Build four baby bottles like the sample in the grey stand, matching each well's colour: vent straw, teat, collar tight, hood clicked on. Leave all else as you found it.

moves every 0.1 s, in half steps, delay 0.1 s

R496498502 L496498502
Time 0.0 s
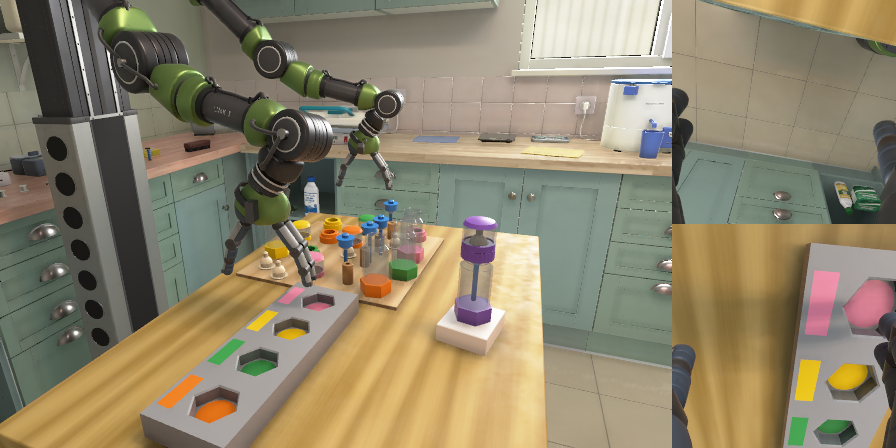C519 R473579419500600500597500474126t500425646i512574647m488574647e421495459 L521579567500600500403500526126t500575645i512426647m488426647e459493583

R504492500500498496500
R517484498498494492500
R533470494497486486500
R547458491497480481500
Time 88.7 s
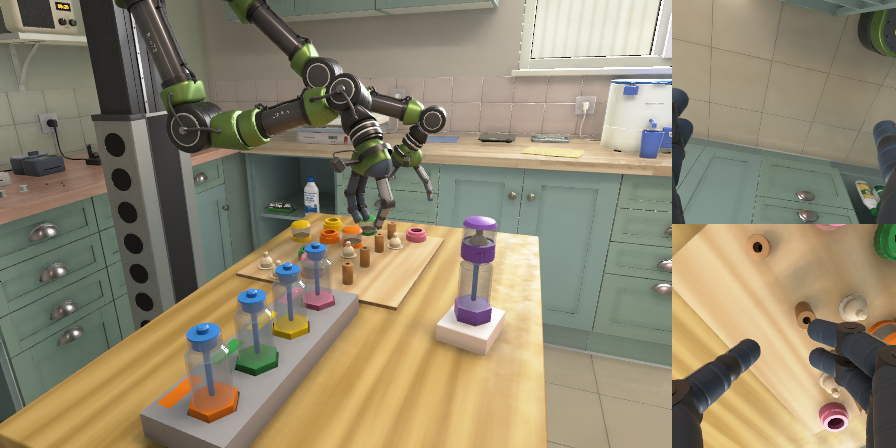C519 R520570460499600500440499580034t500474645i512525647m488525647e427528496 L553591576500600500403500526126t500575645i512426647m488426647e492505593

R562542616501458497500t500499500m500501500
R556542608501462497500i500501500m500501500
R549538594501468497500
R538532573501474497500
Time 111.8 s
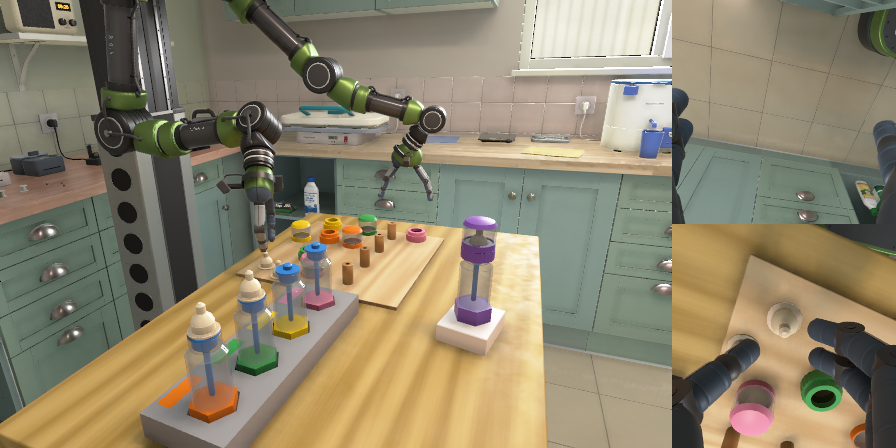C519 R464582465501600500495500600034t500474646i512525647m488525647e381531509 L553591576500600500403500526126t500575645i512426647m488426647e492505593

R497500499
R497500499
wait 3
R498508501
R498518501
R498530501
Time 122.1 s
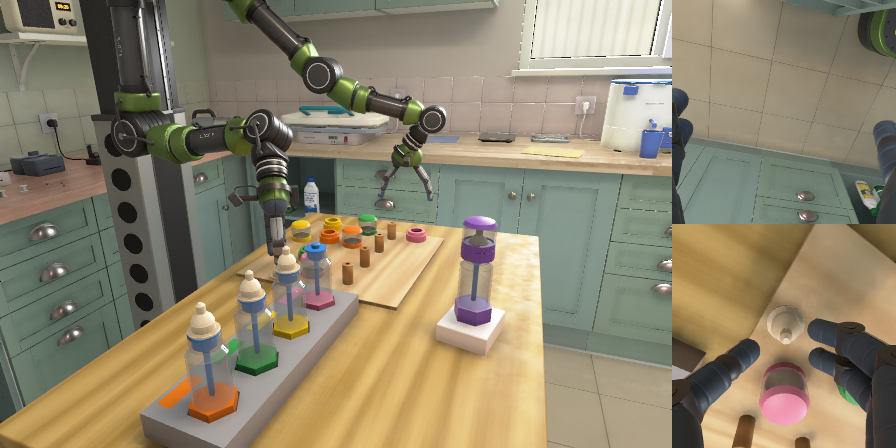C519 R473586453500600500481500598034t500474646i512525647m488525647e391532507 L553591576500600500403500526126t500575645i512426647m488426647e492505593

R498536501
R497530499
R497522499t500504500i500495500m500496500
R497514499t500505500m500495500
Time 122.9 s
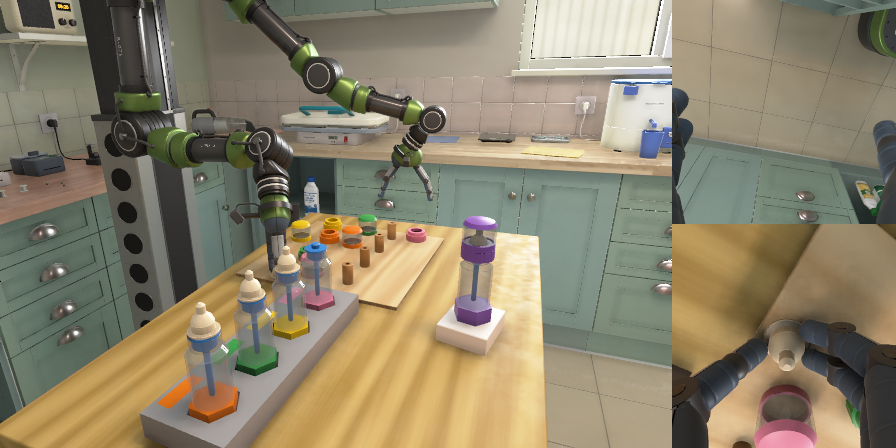C519 R473594453500600500481500598021t500481646i512519647m488518647e391532507 L553591576500600500403500526126t500575645i512426647m488426647e492505593

Rt500500499i500499500m500498500
Rt500504499i500496499m500498499
Rt500507497i500494497m500495498
R498494501t500510497i500492497m500493498
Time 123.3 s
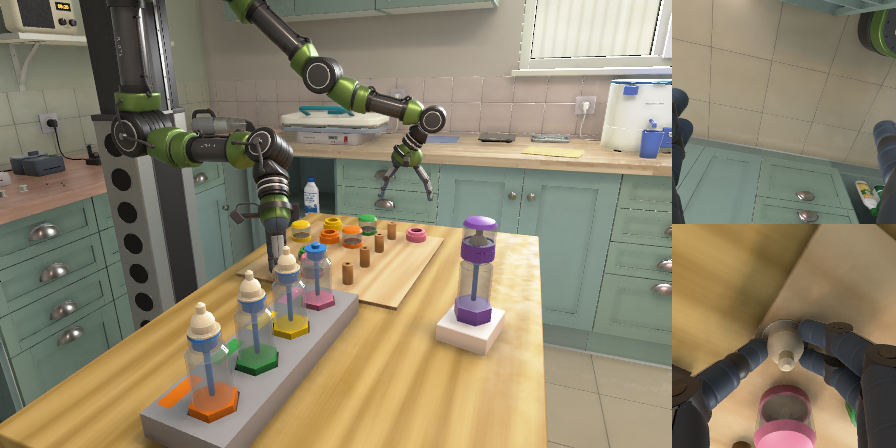C519 R473594453500600500481500598020t500481646i512518647m488518647e391532507 L553591576500600500403500526126t500575645i512426647m488426647e492505593

R498484501
R501468497m500493497
R504450491i500491497
R510434477502504499500
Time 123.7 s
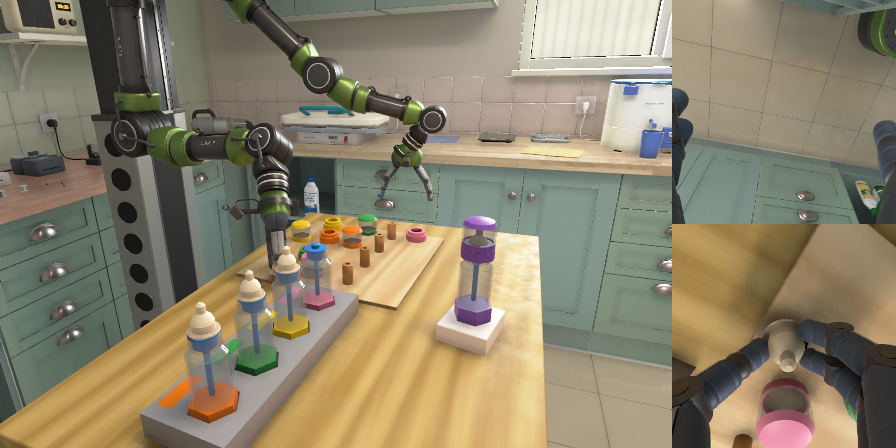C519 R473591453500600500481500598019t500482645i512519647m488518647e391532507 L553591576500600500403500526126t500575645i512426647m488426647e492505593

R522420459502506499500
R532414441502508499500
R540412425503510501500
R545416416503510501500
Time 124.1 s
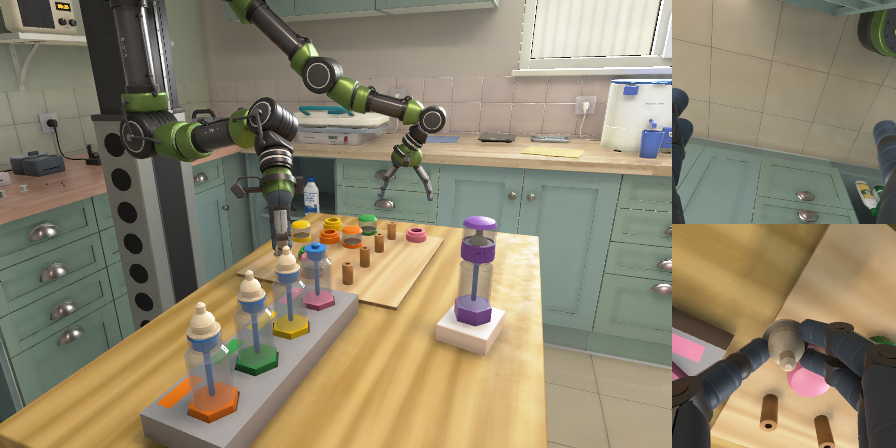C519 R478576444500600501485499599019t500482645i512519647m488518647e400533503 L553591576500600500403500526126t500575645i512426647m488426647e492505593

R547420413503510501500
R548424410503510501500
R549428407503508501500
R547436413502508499500
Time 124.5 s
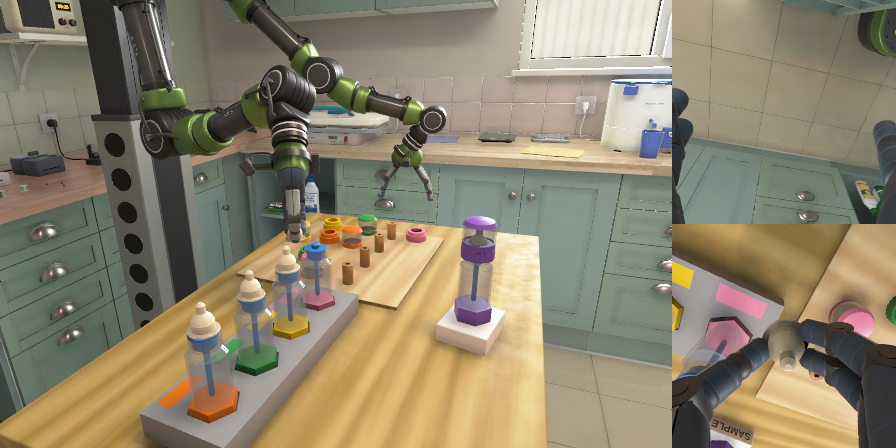C519 R485564430500600503490497599019t500482645i512519647m488518647e412531495 L553591576500600500403500526126t500575645i512426647m488426647e492505593

R542448420500506500500
R534468435500506500500
R525490453
R515504472
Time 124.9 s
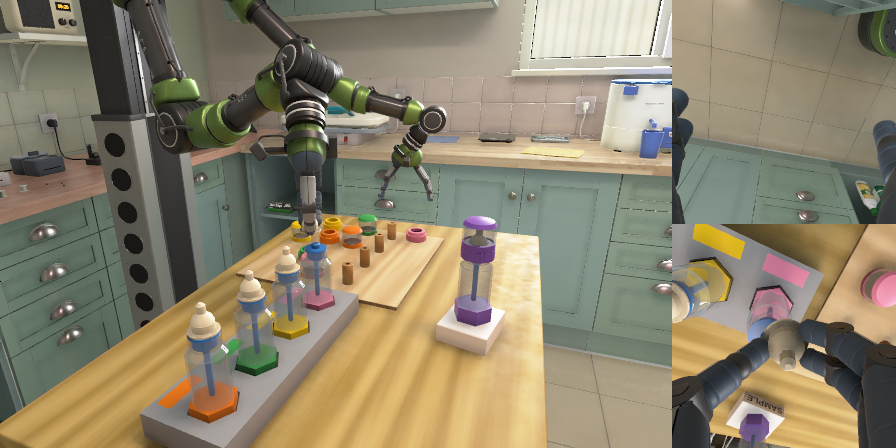C519 R493557417500600504494496600019t500482645i512519647m488518647e425527484 L553591576500600500403500526126t500575645i512426647m488426647e492505593

hold
hold
hold
R498498501
hold
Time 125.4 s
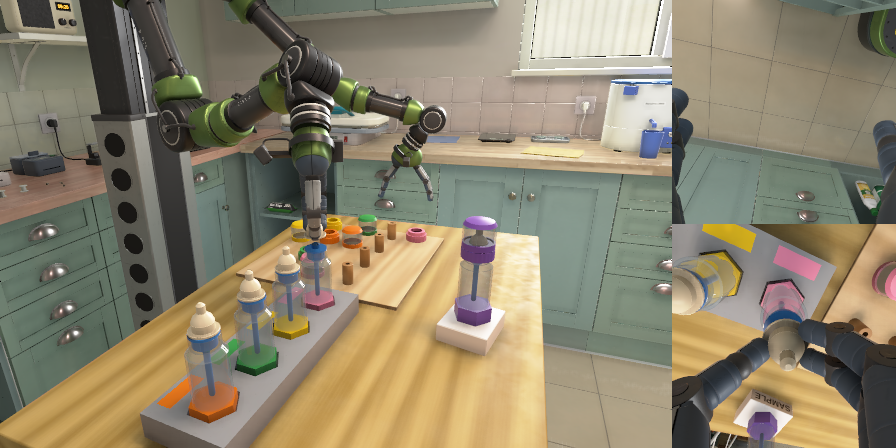C519 R494558414500600504495496600019t500482645i512519647m488518647e427525481 L553591576500600500403500526126t500575645i512426647m488426647e492505593

R498500501
R498506501
R499514503501500502500
R499518503
R499520503
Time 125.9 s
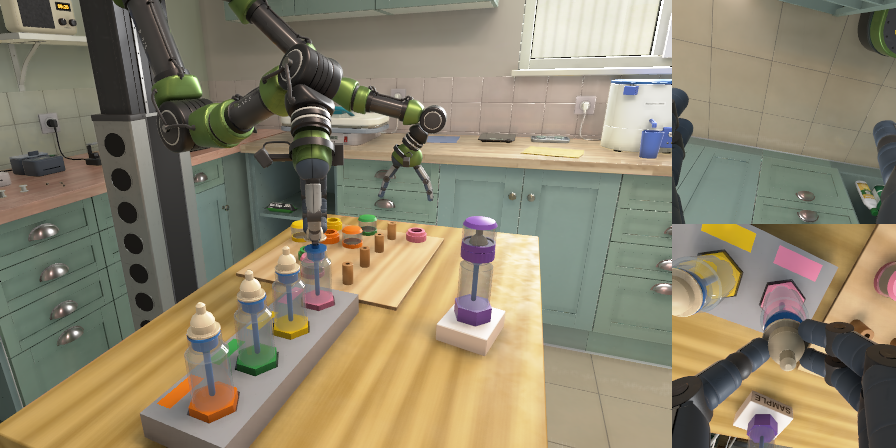C519 R494559414499600504495496600019t500482645i512519647m488518647e427525481 L553591576500600500403500526126t500575645i512426647m488426647e492505593

R498518501
R498514501
hold
hold
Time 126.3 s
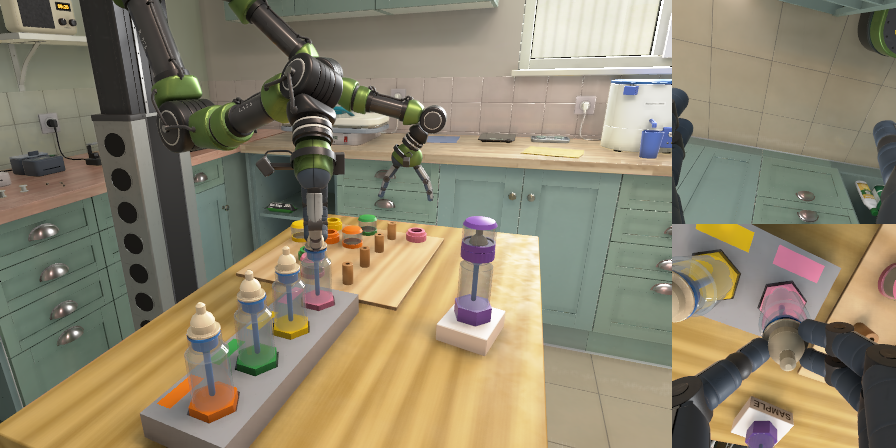C519 R494562414499600504495496600019t500482645i512519647m488518647e427526481 L553591576500600500403500526126t500575645i512426647m488426647e492505593

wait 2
Rt500504499i500495498m500496499
R499496503t500500501i500499500m500499500
R499494503t500498500i500502500m500502500
R498492501t500497500i500503500m500503500
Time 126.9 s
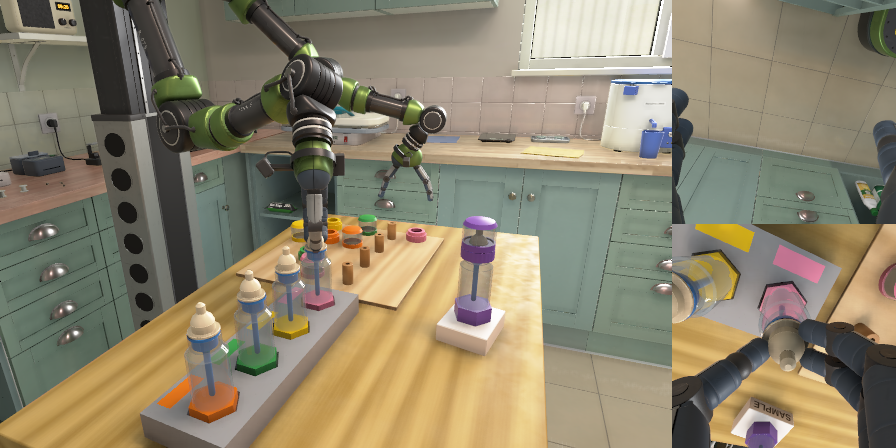C519 R494562414499600504495496600020t500481646i512519647m488518647e427526481 L553591576500600500403500526126t500575645i512426647m488426647e492505593

R496484502t500496499i500505500m500504500
R496474502t500495500i500505500m500505500
R499456507
R500442513
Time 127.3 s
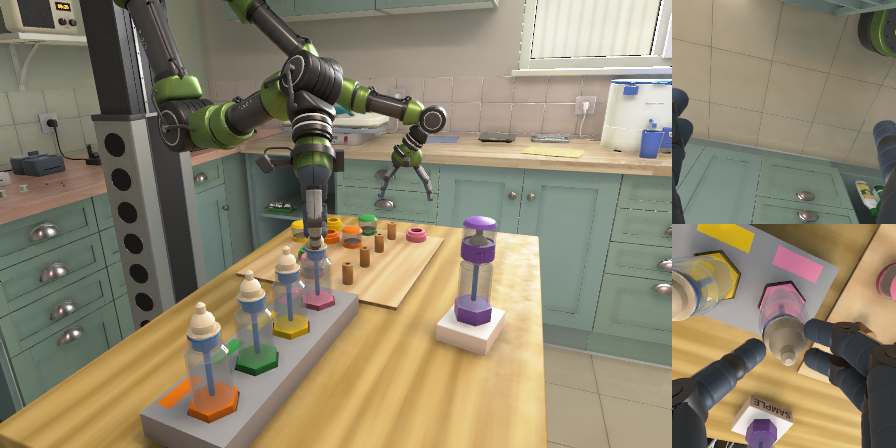C519 R494560414499600504495496600029t500477645i512524647m488523647e428525481 L553591576500600500403500526126t500575645i512426647m488426647e492505593

R499440530i500500499
R500448547t500499500
R501466572
R501486589498500501500t500496500i500504500m500503500
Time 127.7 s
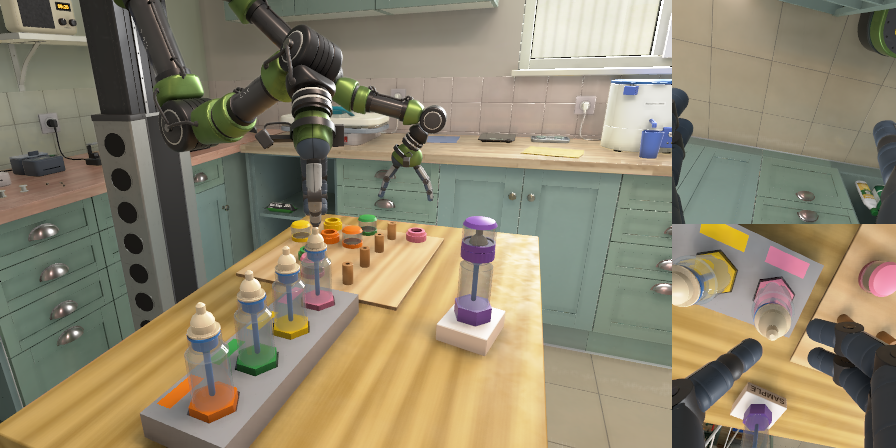C519 R494551420499600504495496600032t500475645i512524647m488524647e428526483 L553591576500600500403500526126t500575645i512426647m488426647e492505593

R501508607t500488500i500512500m500512500
R500526617497498499500t500488500i500512500m500512500
R501542623t500491500
R501550623499494498500
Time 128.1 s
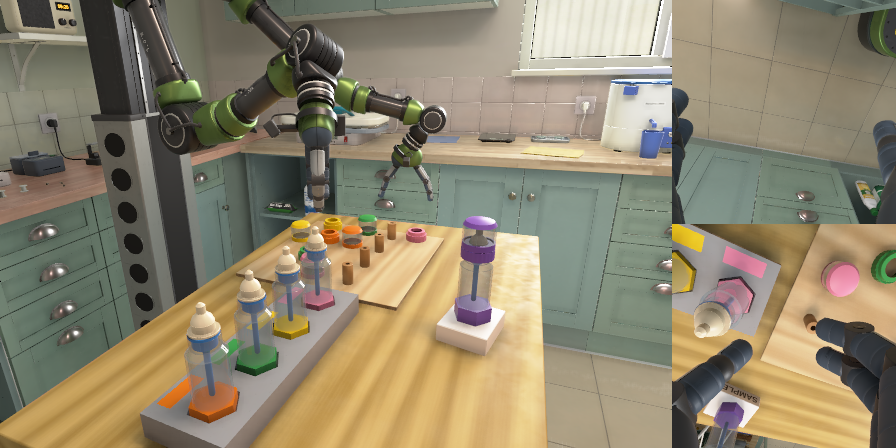C519 R495551435499600503494497600049t500466646i512533647m488533647e424528490 L553591576500600500403500526126t500575645i512426647m488426647e492505593

R502556621500494500500
R502558621500492500500
R501560619500492500500
R501560619499490498500
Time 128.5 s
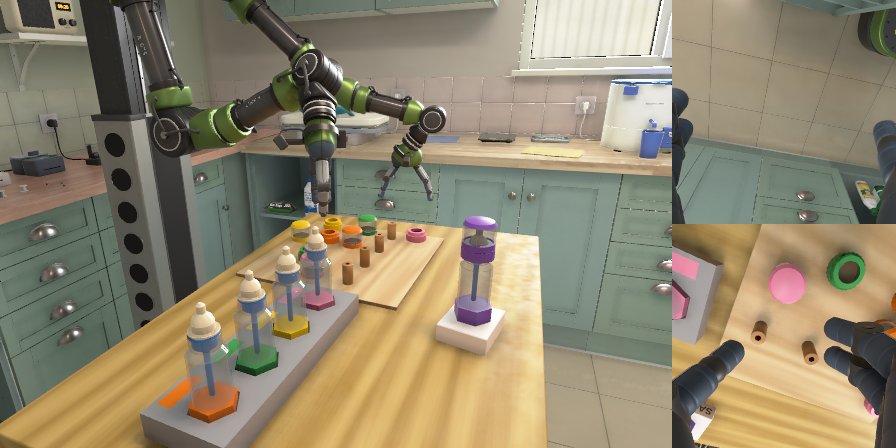C519 R496560456499600502491498600057t500462646i512536646m488537647e416531498 L553591576500600500403500526126t500575645i512426647m488426647e492505593

R502560618499490498500
R502560618499490498500
R502560616500488500500
R500560613500488500500
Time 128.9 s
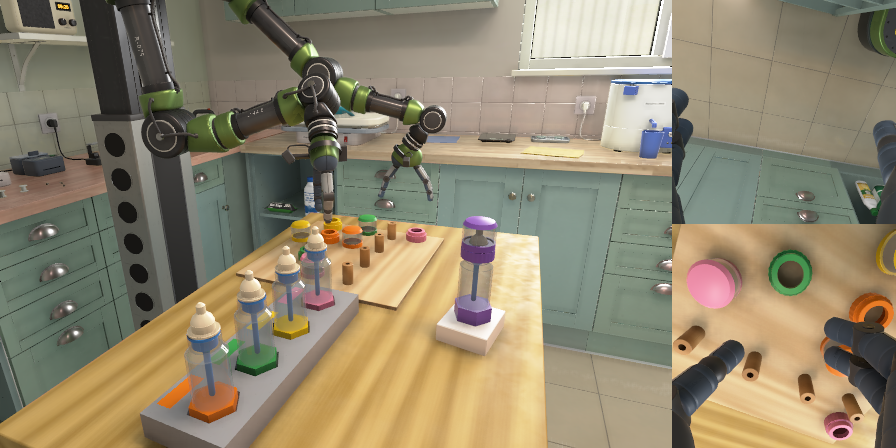C519 R496571476500600500485500599057t500462646i512536646m488537647e409532502 L553591576500600500403500526126t500575645i512426647m488426647e492505593

R499556602500488500500
R498550589501490497500
R501542567501492497500
R501532549
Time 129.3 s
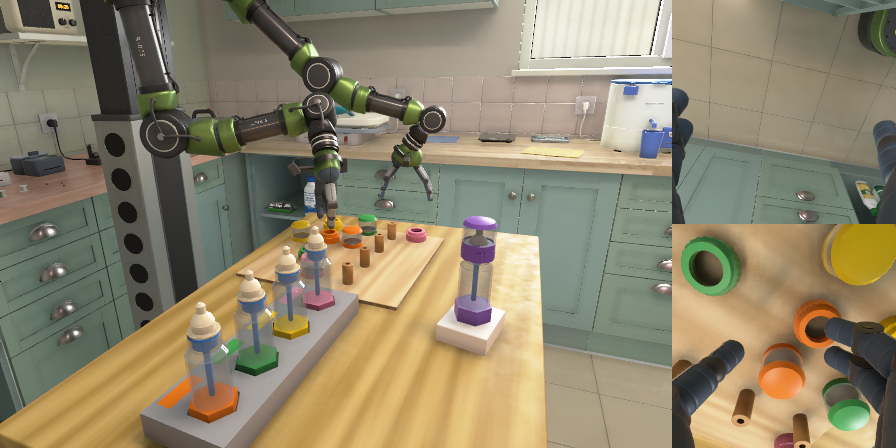C519 R497581494500600499479500598057t500462646i512536646m488537647e407532504 L553591576500600500403500526126t500575645i512426647m488426647e492505593

R499520530
hold
hold
hold
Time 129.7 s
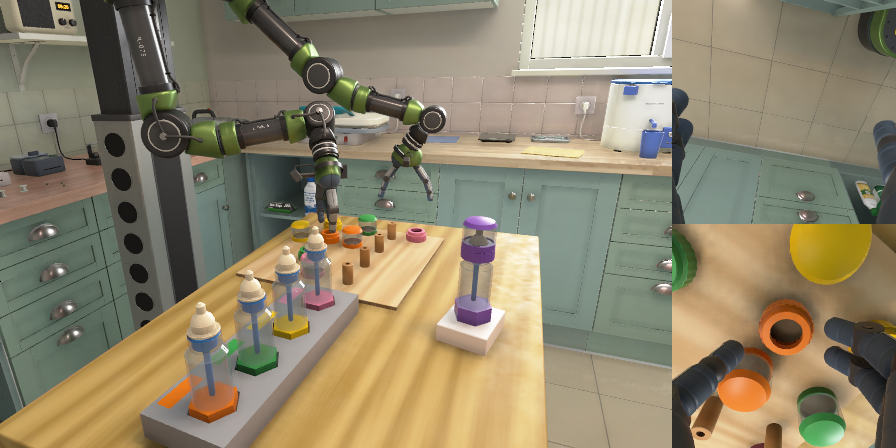C519 R497585500500600500477500597057t500462646i512536646m488537647e407532505 L553591576500600500403500526126t500575645i512426647m488426647e492505593

hold
R497510499
R498520501
R498532501
R500536500
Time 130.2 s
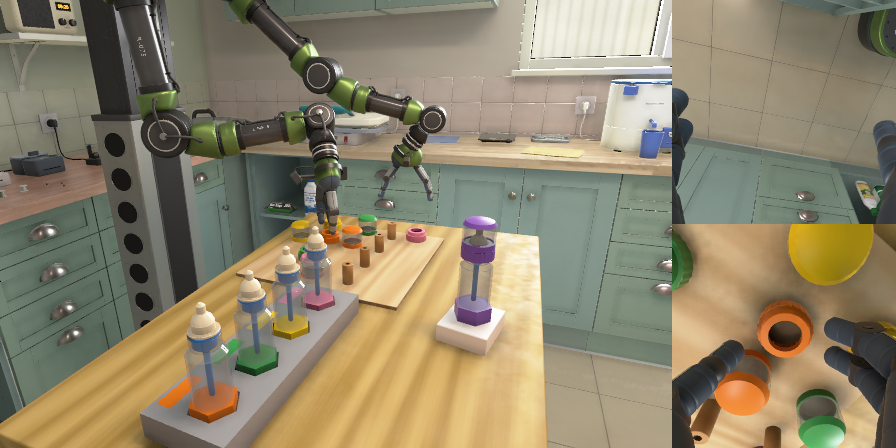C519 R497588500500600500477500597057t500462646i512536646m488537647e407532505 L553591576500600500403500526126t500575645i512426647m488426647e492505593

R500532500
R497526499t500504500i500496500m500496500
R497518499t500505500i500495500m500495500
Rt500505500i500495500m500495500
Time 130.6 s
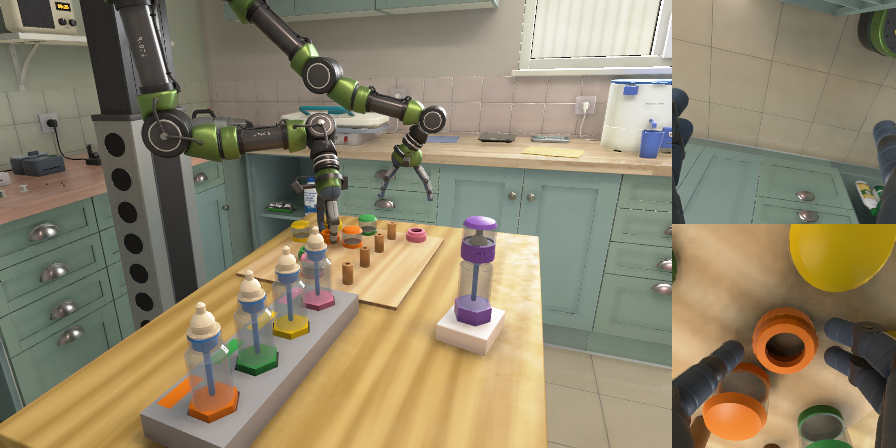C519 R497593500500600500477500597056t500463646i512536646m488536647e407532505 L553591576500600500403500526126t500575645i512426647m488426647e492505593

R498504501t500505500i500495500m500495500
Rt500505500i500495500m500495500
R498500501t500505500i500495500m500494500
Rt500505500i500495500m500494500
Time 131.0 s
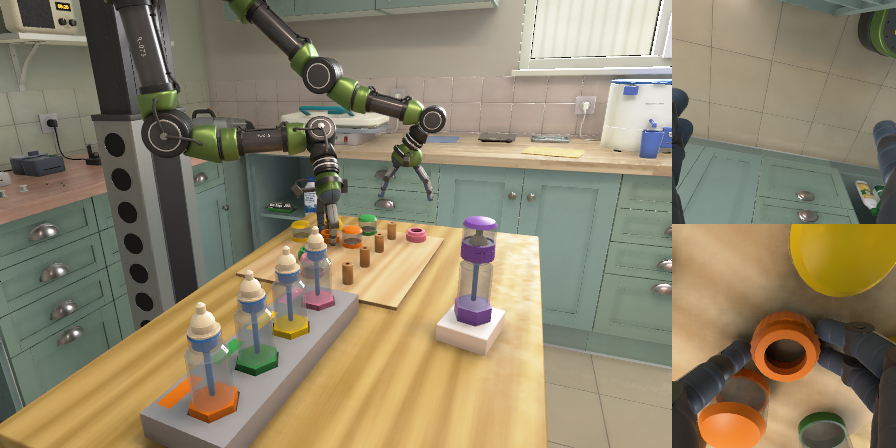C519 R497594500500600500477500597044t500469646i512530647m488530647e407532505 L553591576500600500403500526126t500575645i512426647m488426647e492505593

Rt500503499i500498499m500497499
Rt500508498i500495499m500494499
R497494499t500513496i500491498m500491497
R497482499t500514496i500490498m500489497
R498462496i500489497m500488497
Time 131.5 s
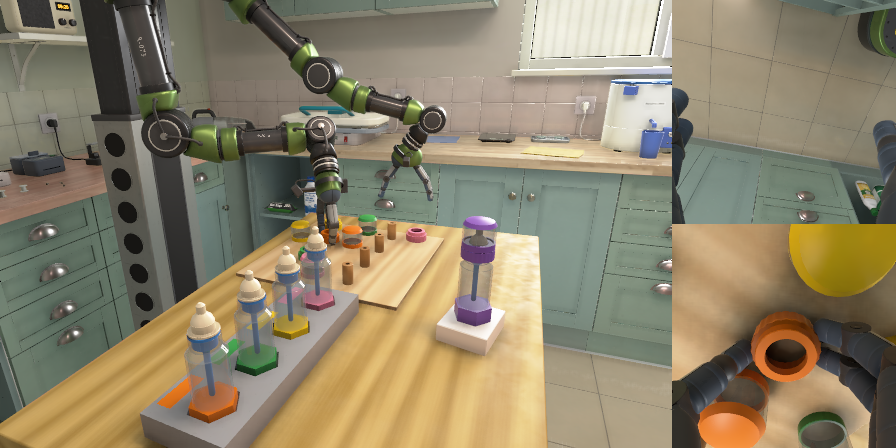C519 R497594500500600500477500597039t500472645i512528646m488529647e407532505 L553591576500600500403500526126t500575645i512426647m488426647e492505593

R496440488
R492424471500502500500
R486416447500504500500
R481418420501506502500
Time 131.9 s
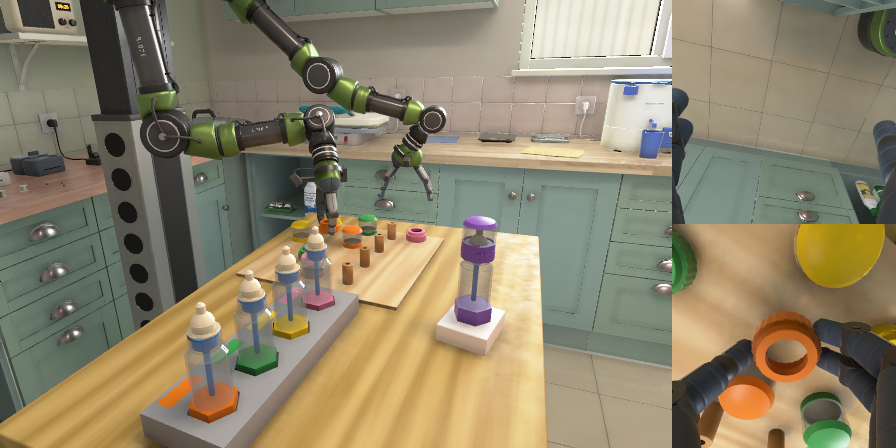C519 R496584497501600500477500597039t500472645i512528646m488529647e406532504 L553591577500600500403500526126t500575645i512426647m488426647e492505593

R476426397501508502500
R473436383500510500500
R471446373498512501500
R469454370498512501500
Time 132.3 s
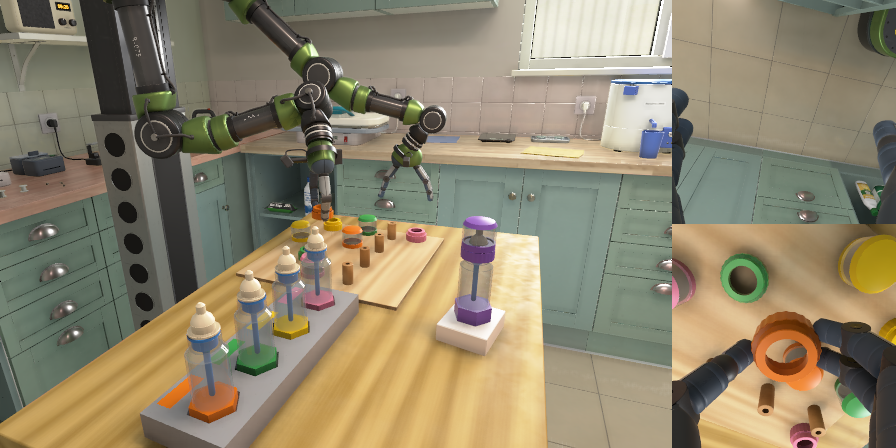C519 R493571480500600501482499598039t500472645i512528646m488529647e405532503 L553591576500600500403500526126t500575645i512426647m488426647e492505593

R469460365498510501500
R469464365500510500500
R468466364500510500500
R469468365
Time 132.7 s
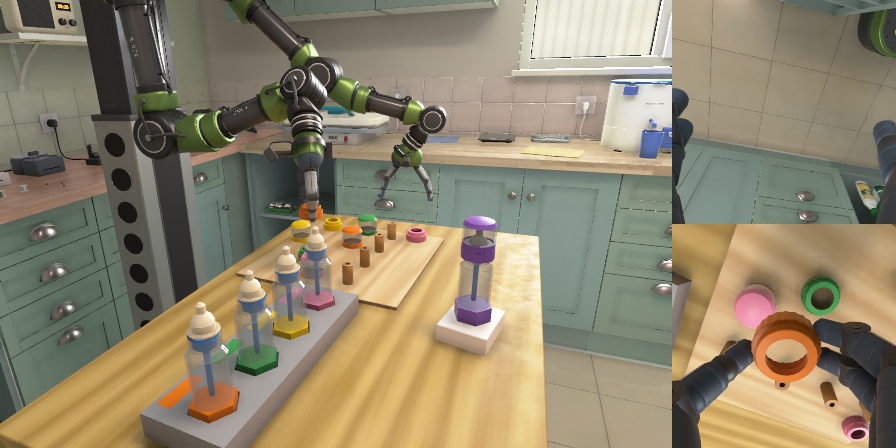C519 R489565460500600501487499599039t500472645i512528646m488529647e406532501 L553591576500600500403500526126t500575645i512426647m488426647e492505593

R470468364497506499500
R469468365
R468466364498504501500
R468466364
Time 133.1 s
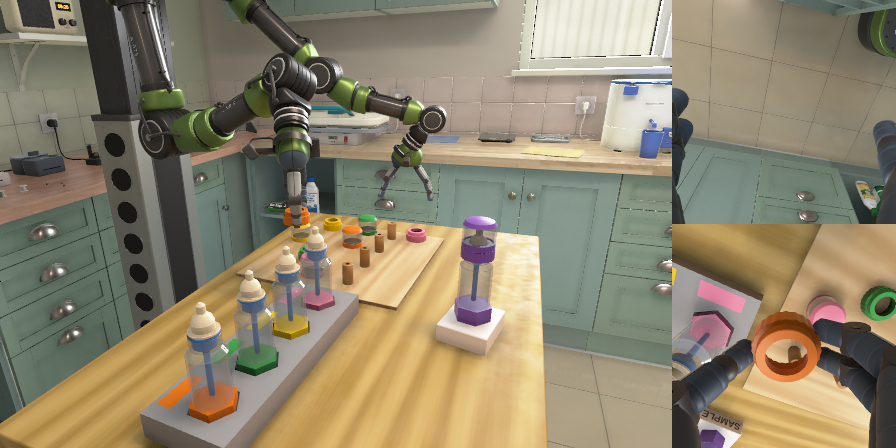C519 R483560434500600502492499600039t500472645i512528646m488529647e413531494 L553591576500600500403500526126t500575645i512426647m488426647e492505593

R468466364
R469466365500498500500
R469466365
R469466365499496498500
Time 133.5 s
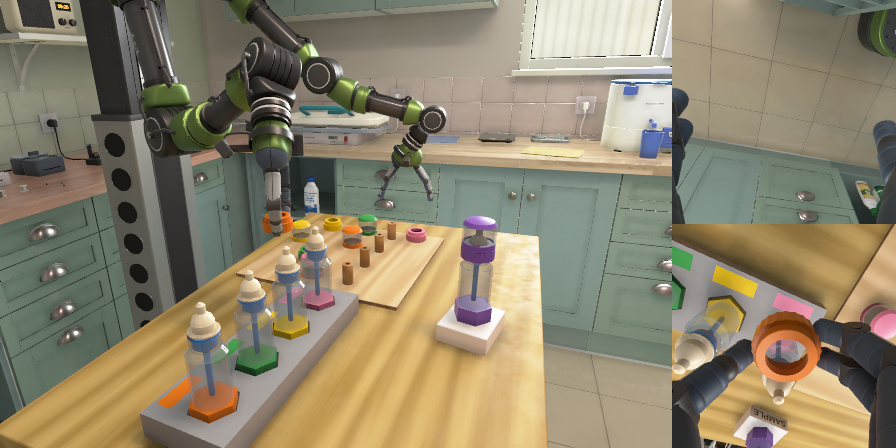C519 R479555414500600502492498600039t500472645i512528646m488529647e418529485 L553591576500600500403500526126t500575645i512426647m488426647e492505593

R469466365497494499500
R469468365497492499500
R469470365498490501500
R469474365500490500500
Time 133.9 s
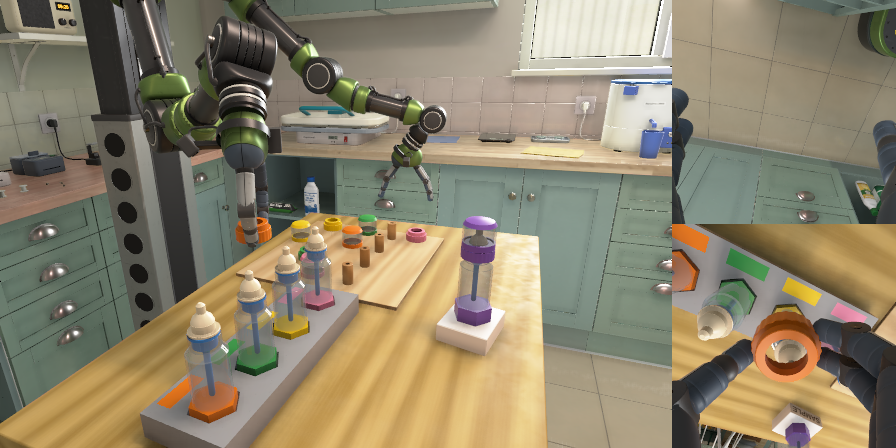C519 R474550390500600502489498599039t500472645i512528646m488529647e423524471 L553591576500600500403500526126t500575645i512426647m488426647e492505593

R470480367500488500500
R471492378499490498500
R474508394497490499500
R479522421497492499500
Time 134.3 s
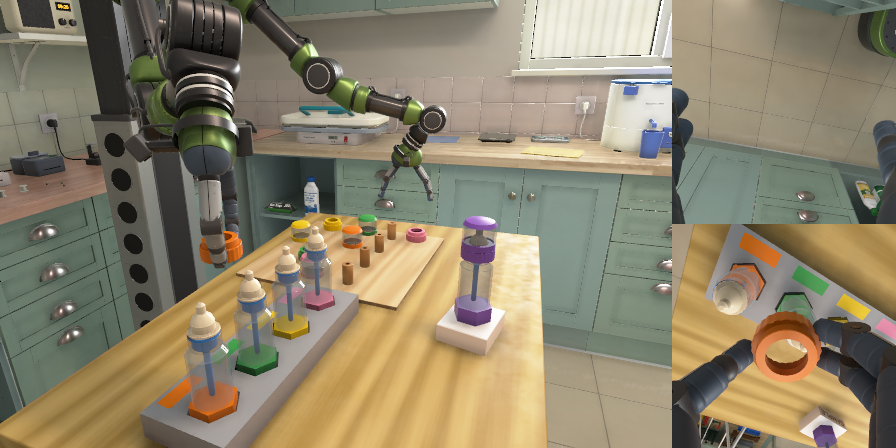C519 R468547365500600503482497598039t500472645i512528646m488529647e426513452 L553591576500600500403500526126t500575645i512426647m488426647e492505593

R486532451
R492530475
hold
R498508501
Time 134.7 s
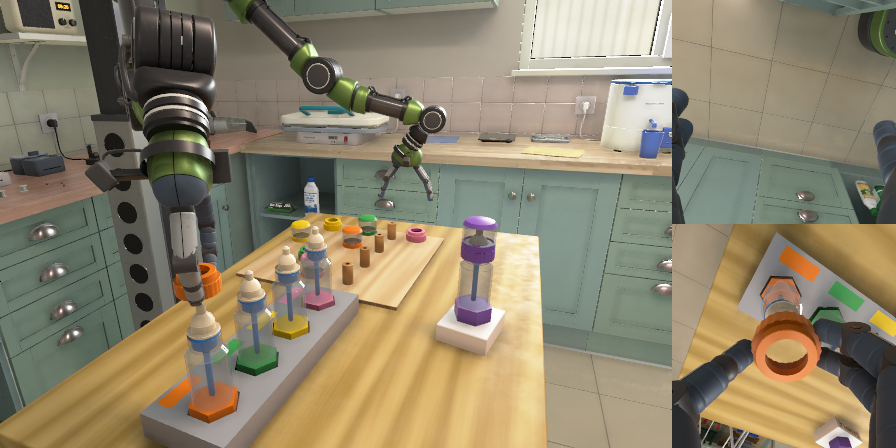C519 R466551356499600502479497598039t500472645i512528646m488529647e425510449 L553591576500600500403500526126t500575645i512426647m488426647e492505593

R499500503
hold
hold
hold
hold
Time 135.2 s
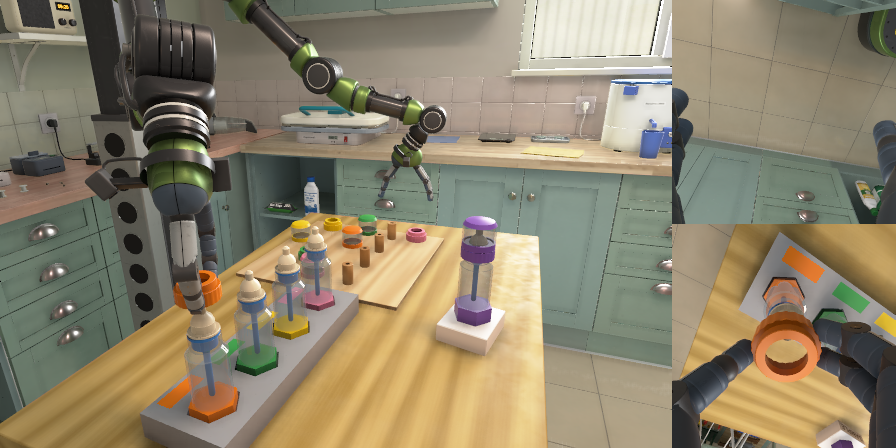C519 R466553355500600502479498598039t500472645i512528646m488529647e425510449 L553591576500600500403500526126t500575645i512426647m488426647e492505593

hold
R498496505
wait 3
R497508504499498498500
R497520504
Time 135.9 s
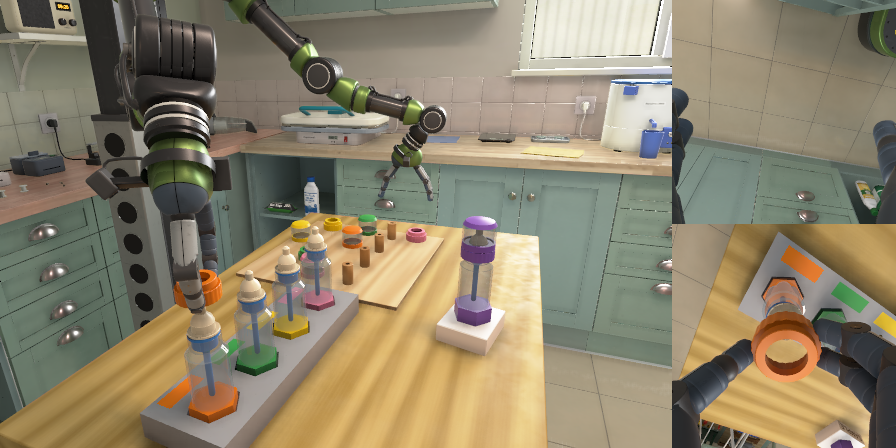C519 R466553356500600502479498598039t500472645i512528646m488529647e425511449 L553591576500600500403500526126t500575645i512426647m488426647e492505593

R497534504501500497500
R498540501
R498540501499500498500
R499536503
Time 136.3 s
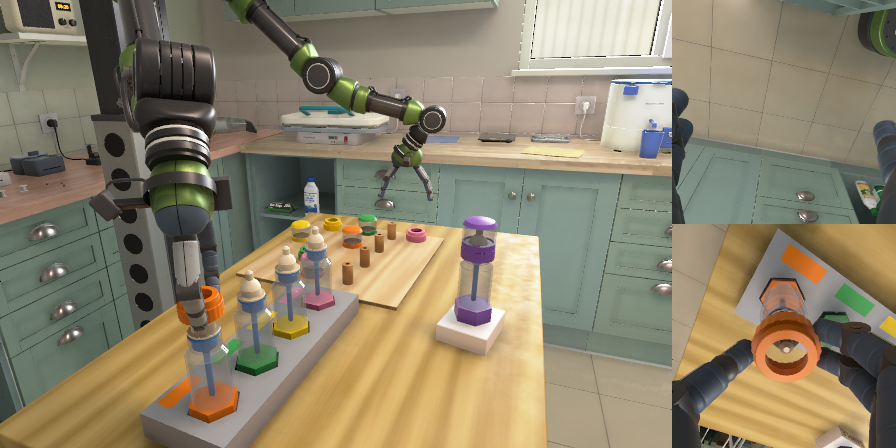C519 R466559356501600502479498598039t500472645i512528646m488529647e425511449 L553591576500600500403500526126t500575645i512426647m488426647e492505593

R497530504
R497522504
R497516504
R499510503
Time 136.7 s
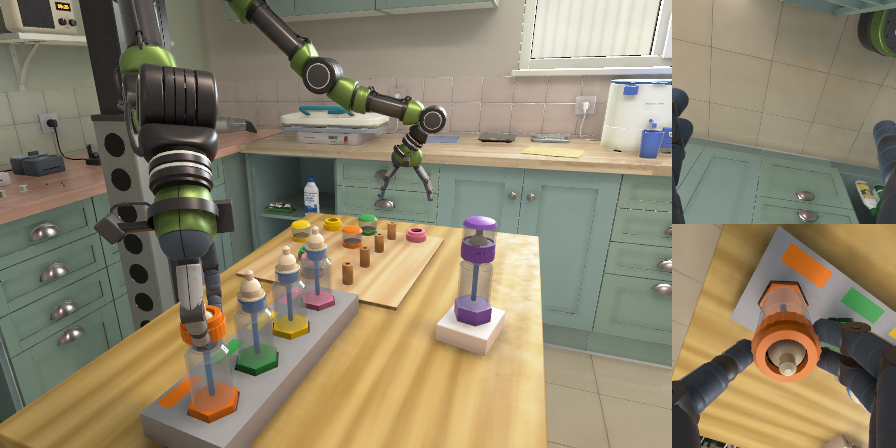C519 R466564356501600502478499598039t500472645i512528646m488529647e424512450 L553591576500600500403500526126t500575645i512426647m488426647e492505593

R499506503
hold
hold
R497504504500540500500
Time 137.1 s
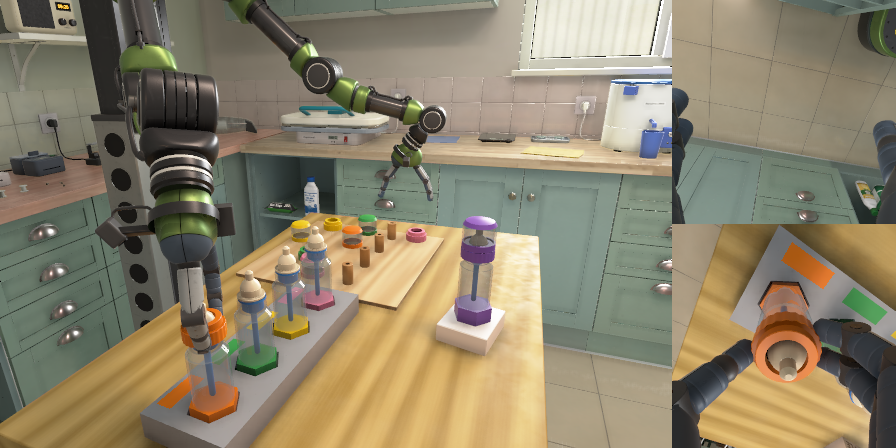C519 R466565356501600501478499598039t500472645i512528646m488529646e424512450 L553591576500600500403500526126t500575645i512426647m488426647e492505593

R497504504500580500500
R497504504500610500500
R497504504500622500500
R496504502500624500500
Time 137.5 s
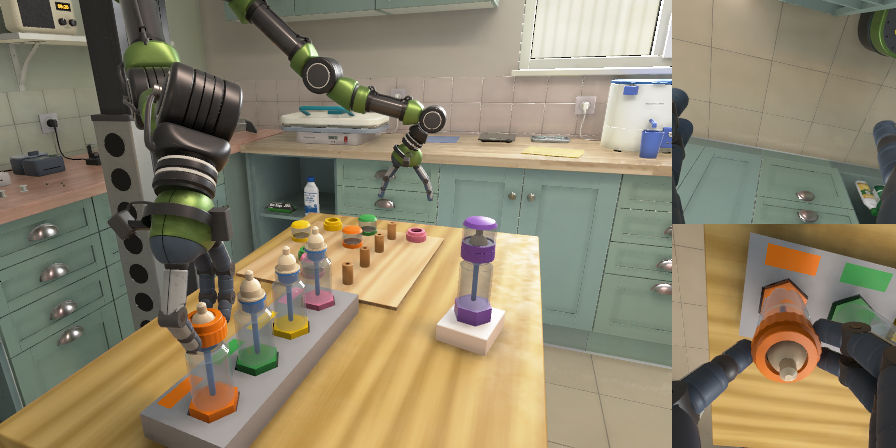C519 R466565356502600501522498598039t500472645i512528646m488528646e427510449 L553591576500600500403500526126t500575645i512426647m488426647e492505593

R497504504498626501500
R497504504499626503500
R496504505499620503500t500509498i500492498m500491498
R496502505496588500500t500503500i500497500m500497500
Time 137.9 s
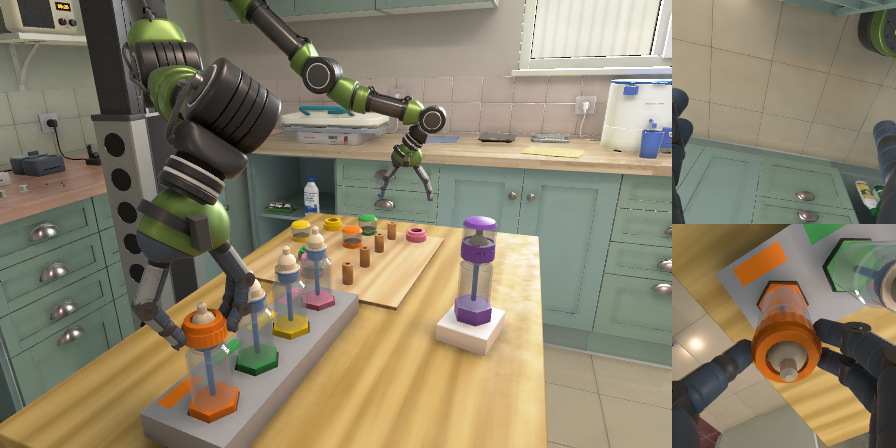C519 R466565356503600499581498558039t500472645i512528646m488528646e434501442 L553591576500600500403500526126t500575645i512426647m488426647e492505593

R496504505492552497500t500499500i500501500m500501500
R495504507480520492500t500498500i500502500m500502500
R496504509471496488500t500497500i500503500m500503500
R496500509476458488500t500496500i500504500m500504500
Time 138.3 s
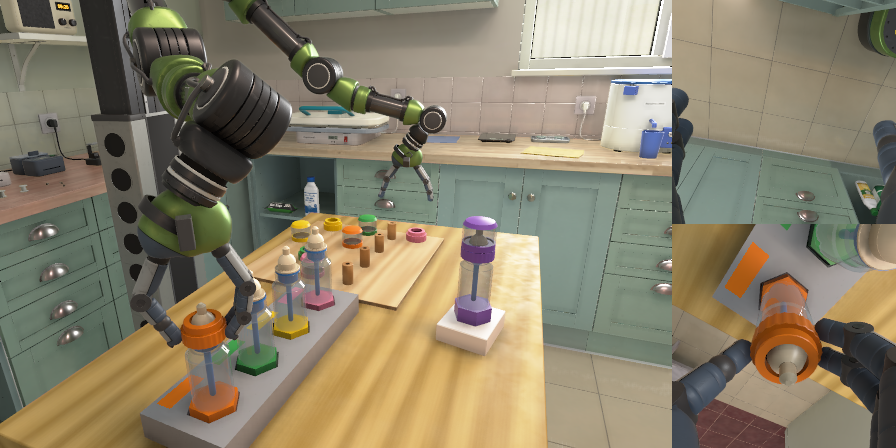C519 R466566356505600491595498532043t500470645i512530646m488530647e437496439 L553592576500600500403500526126t500575645i512426647m488426647e492505593

R497496506486420491500t500495500i500505500m500504500
R495496503495392496500
R496496500497378499500m500502500
R496498497497372499500i500501501
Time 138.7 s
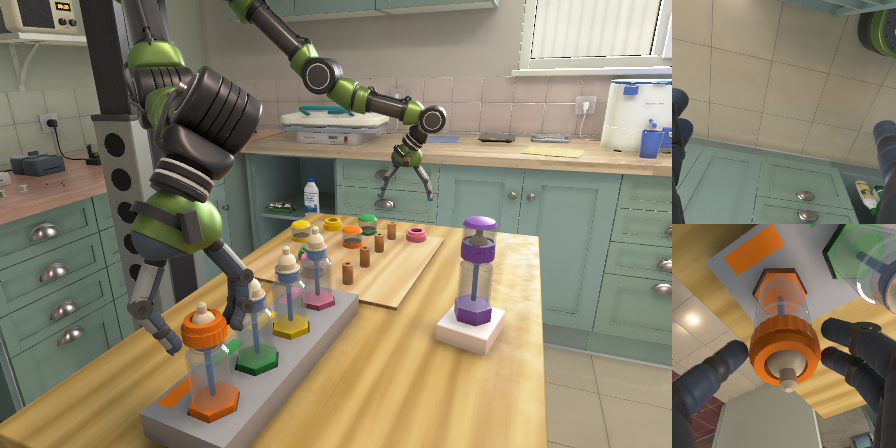C519 R466566356516598491563497577052t500465645i512535646m488534647e427512451 L553591576500600500403500526126t500575645i512426647m488426647e492505593

R496496497497376499500t500504501i500496501m500496500
R496496497496406500500m500495500
R497496499496442500500t500505500i500495500m500495500
Rt500505500i500495500m500495500 L497498504
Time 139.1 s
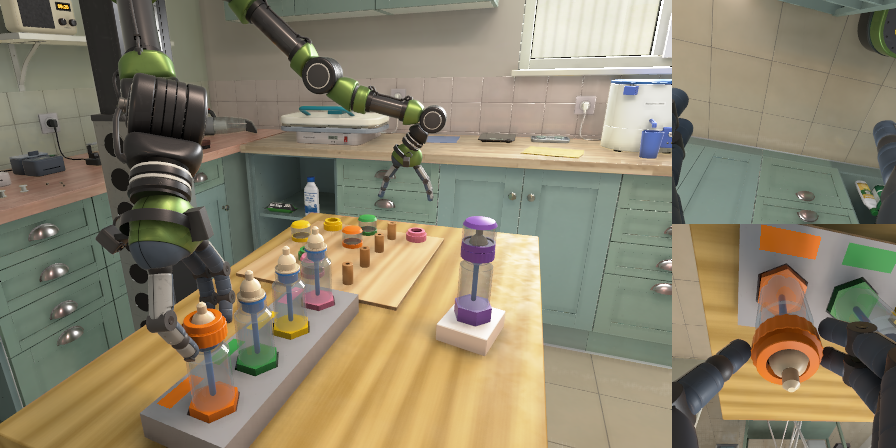C519 R466566356519598500510498600045t500469646i512531647m488531647e422514452 L553591576500600500403500526126t500575645i512426647m488426647e492505593

R497498504500500500500t500505500i500495500m500495500
R497498506502544499500t500501500i500498500m500499500
R497500506502588499500t500505499i500496499m500496499
R499500507500620500500t500510497i500493498m500493498
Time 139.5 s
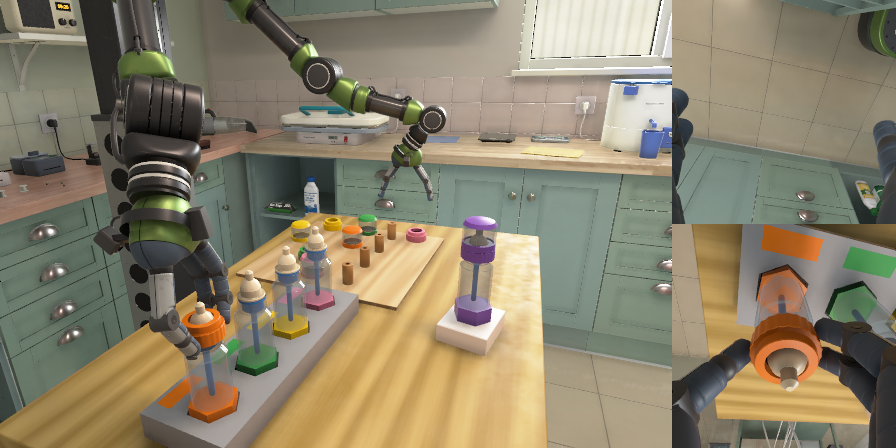C519 R466566356519598498527497596042t500470646i512529647m488529647e423514453 L553591576500600500403500526126t500575645i512426647m488426647e492505593

R500500504498634501500t500514496i500490498m500490498
R500500504498640501500i500491498m500490498
R500500504499640503500t500513497i500490498m500489498
R500500504499636503500
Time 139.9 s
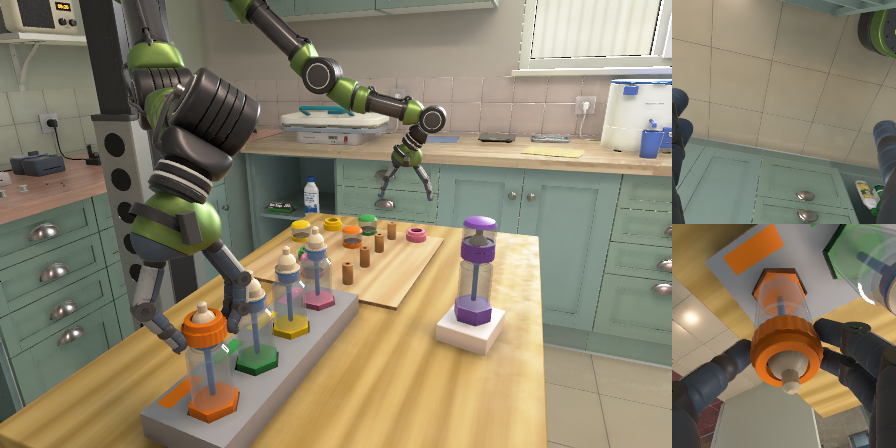C519 R466566356514598486582496557039t500472645i512528646m488528646e428510450 L553591576500600500403500526126t500575645i512426647m488426647e492505593

R500500504499628503500t500512497i500491498m500490498
R498498505499600503500t500505499i500496499m500496499
R497496506501562502500t500499500i500501500m500501500
R497494506501526502500t500498500i500502500m500502500
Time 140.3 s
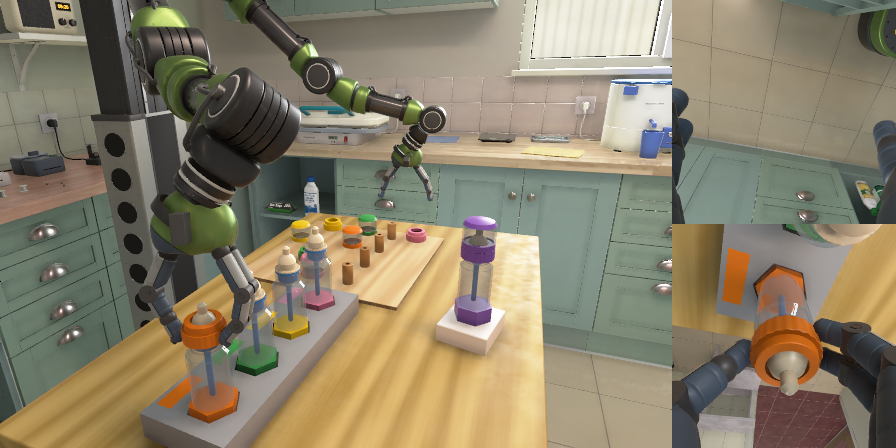C519 R466566356501598480600498492040t500471645i512528646m488529646e438496439 L553591576500600500403500526126t500575645i512426647m488426647e492505593

R496494505502504499500t500497500i500503500m500503500
R497494504502466499500t500497500i500504500m500504500
R496496502500426500500t500495500i500505500m500505500
R495496503500392500500
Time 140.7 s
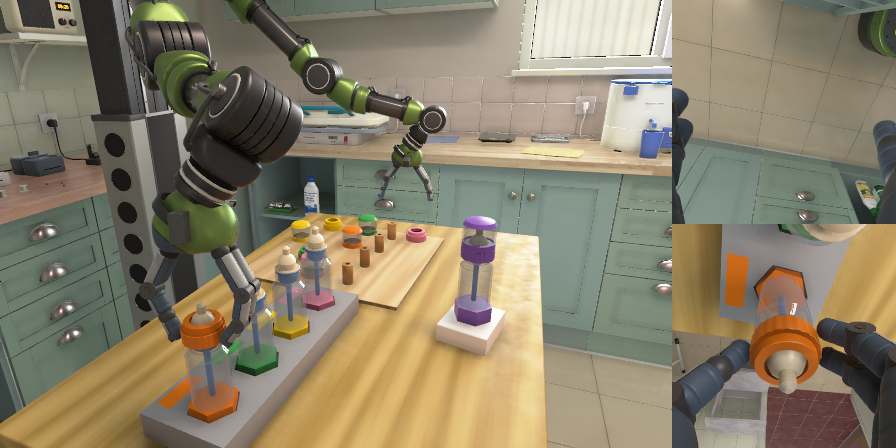C519 R466566356502598481600498495047t500468645i512532646m488532646e439493438 L553591576500600500403500526126t500575645i512426647m488426647e492505593

R494496501498372501500m500502500
R494496501497364499500
R495496498497362499500
R495496498497362499500
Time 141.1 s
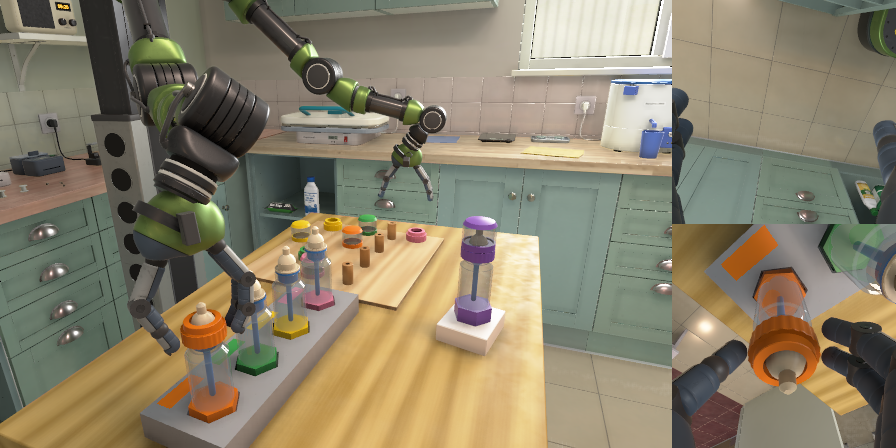C519 R466566356516598489570497571053t500464645i512535646m488535646e428511451 L553591576500600500403500526126t500575645i512426647m488426647e492505593

R496496497497364499500t500501500i500499500m500498500
R496496497496390500500t500505500i500495500m500495500
R498494496496428500500
R498498501t500505500i500495500m500495500
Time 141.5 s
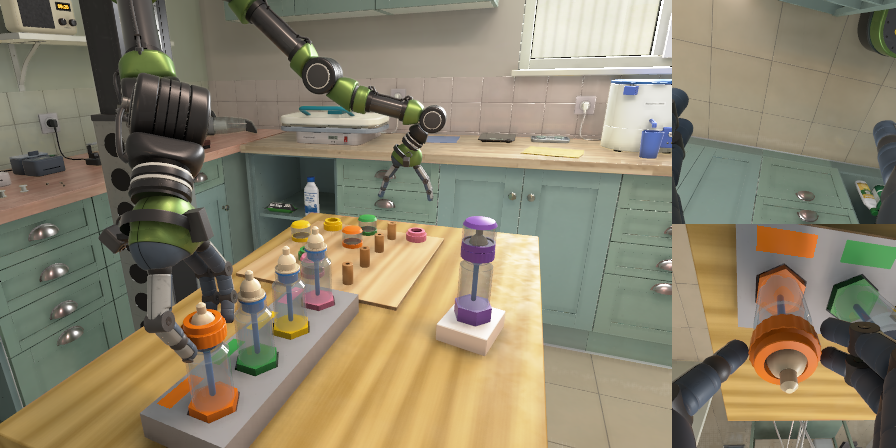C519 R466566356519598500515497599048t500467645i512533646m488532647e422514452 L553591576500600500403500526126t500575645i512426647m488426647e492505593

R497498504499490498500t500504500i500495500m500495500
R497500506500530500500t500504500i500495500m500495500
R497500506500574500500t500501500i500499500m500499500
R499500507500612500500t500506499i500497499m500496499
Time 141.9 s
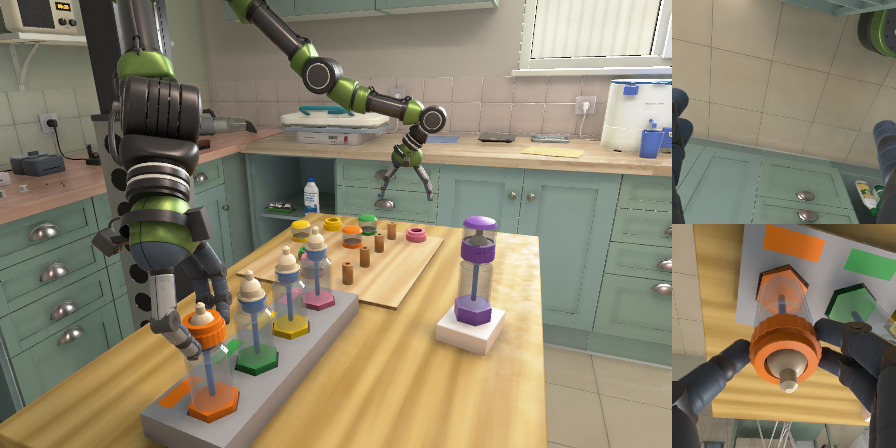C519 R466566356519598498522497597042t500470645i512529647m488529647e422514453 L553591576500600500403500526126t500575645i512426647m488426647e492505593

R498500505500632500500t500511497i500493498m500492498
R498500505498640501500t500514496i500492498m500490497
R500500504499640503500i500491498
R500500504499636503500m500490498
